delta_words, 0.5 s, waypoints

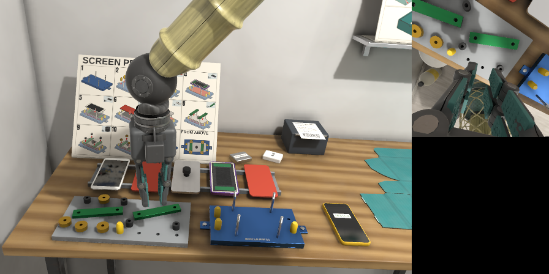R -77 414 559, 1 100 -1, 97 -1 23, 22. Base. Camera 533, 3 46 89, 100 -7 0

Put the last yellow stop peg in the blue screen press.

R left 69 down 34 near 5 ccw 2 B500500500
